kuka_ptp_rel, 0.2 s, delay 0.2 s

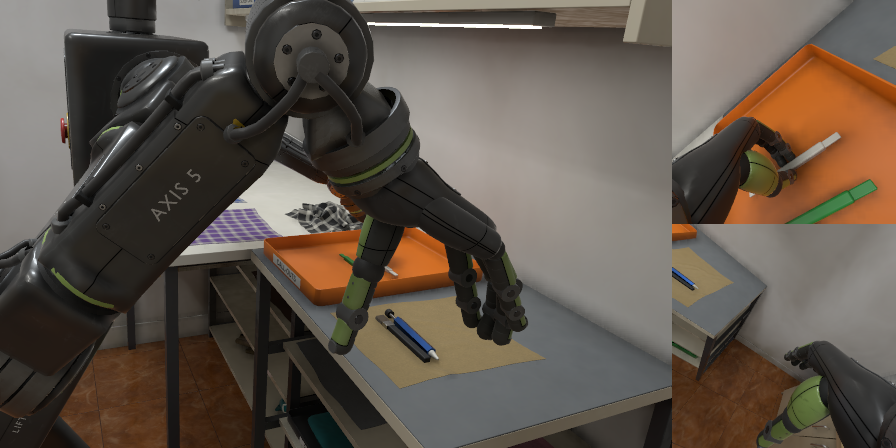R joints -49 48 101 112 93 -104 -20, 157 -570 1119, 0 0 -100, 100 0 0, 96, tips 15 -12 123, 21 106 124, 4 106 125, -13 107 122, -28 104 102. L joints 66 41 -92 77 41 -45 61, 597 242 820, -1 0 -100, -100 -3 1, 8, tips 15 -34 125, 24 -56 126, 7 -56 126, -10 -41 57, -21 -41 52. Torso joints 471. Base. Camera -67 -891 1318, 41 86 -30, 91 -41 7

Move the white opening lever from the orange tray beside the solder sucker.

L: PTP_REL {A1 1.24, A2 0.40, A3 -1.03, A4 0.88, A5 0.63, A6 -0.30, A7 0.43}
L: GRIP(0.0)
